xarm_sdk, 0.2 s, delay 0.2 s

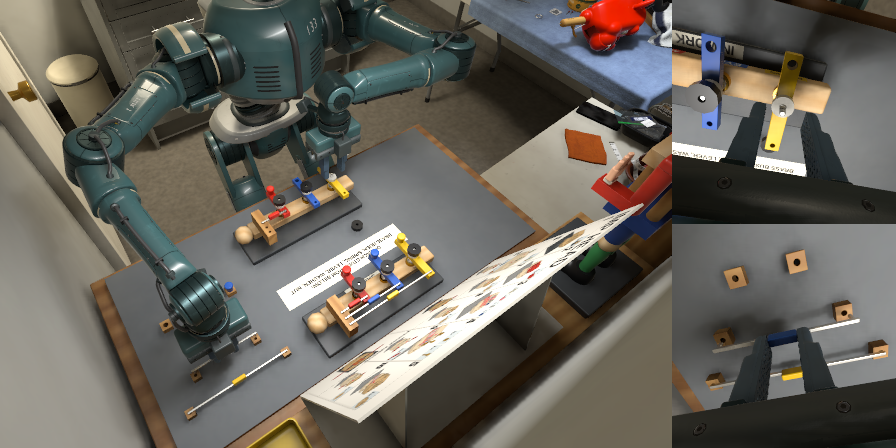R 556 -421 920, 0 0 -100, 2 100 0, 25. L 341 -31 982, 1 0 -100, 1 100 0, 33. Base. Camera 895 -431 1699, -48 36 -80, 58 82 2
right.set_servo_cartesian([555.9, -421.2, 920.4, 179.8, 0.3, 179.1])
right.set_gripper_position(192)
left.set_servo_cartesian([340.7, -30.6, 981.7, 179.8, 0.5, 179.3])
left.set_gripper_position(259)
base.move(0.0, 0.0, 0.0)

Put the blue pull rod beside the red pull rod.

right.set_servo_cartesian([514.7, -358.6, 970.3, 179.9, 0.2, 179.2])
right.set_gripper_position(0)
left.set_servo_cartesian([375.8, 40.9, 1011.1, 179.8, 0.4, 179.4])
base.move(0.1, 0.0, 0.0)
